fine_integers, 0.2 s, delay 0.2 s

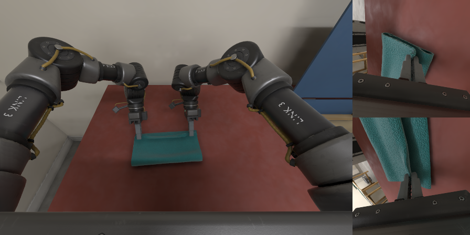R 464 -71 26, -63 -5 -78, 78 6 -63, 4. L 447 170 27, -63 -5 -77, 77 6 -64, 4. Base. Head 0 52. Camera 125 0 578, 62 0 -79, 0 -100 0
46422,-7066,2603,-17674,-19025,6730,388,44724,16984,2665,-17584,-19001,6830,404,0,0,0,-16,9073

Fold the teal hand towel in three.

46589,-7100,2573,-17683,-19059,6758,130,45114,17065,2602,-17555,-19009,6837,152,-6,0,-2,-14,9073
